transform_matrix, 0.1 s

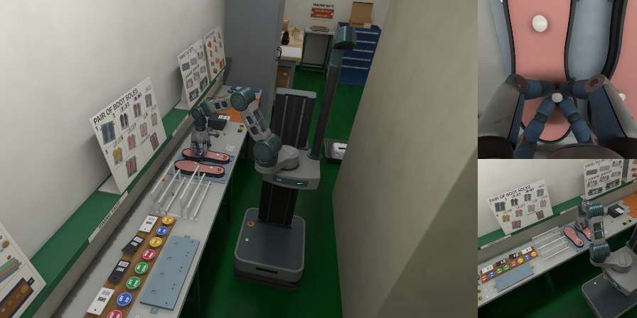R 70 -484 899, 0 0 -100, 72 -70 0, 17, tips 0 -19 156, 18 0 156, 0 18 156, -18 0 156. Base. Camera 1446 -18 1855, -81 -14 -56, -21 98 5
matrix: 0.698 0.716 0.000 0.070 0.716 -0.698 0.001 -0.484 0.001 -0.001 -1.000 0.899; gripper: 0.017; thumb: 0.000 -0.019 0.156; index: 0.018 0.000 0.156; middle: 0.000 0.018 0.156; ring: -0.018 0.000 0.156
base: 0.000 0.000 0.000

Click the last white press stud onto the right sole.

matrix: 0.697 0.717 0.000 0.070 0.717 -0.697 0.001 -0.485 0.000 0.000 -1.000 0.902; gripper: 0.019; thumb: 0.000 -0.020 0.156; index: 0.020 0.000 0.156; middle: 0.000 0.020 0.157
